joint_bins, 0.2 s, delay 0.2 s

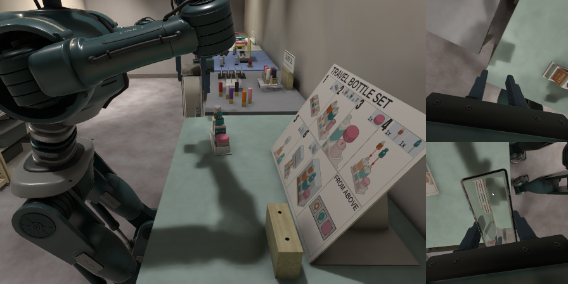R joints 102 4 -80 98 -76 99 10, 339 61 231, -1 -1 -100, -100 6 1, 57. L joints 89 67 -87 114 90 -92 -130, 409 301 122, 0 0 -100, 6 -100 0, 36. Torso joints 394. Base. Camera 283 -741 428, 13 88 -46, 99 -15 -2

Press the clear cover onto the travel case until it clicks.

126 128 125 113 121 127 110 118 128 128 128 128 128 128 128 83 128 128 128 128
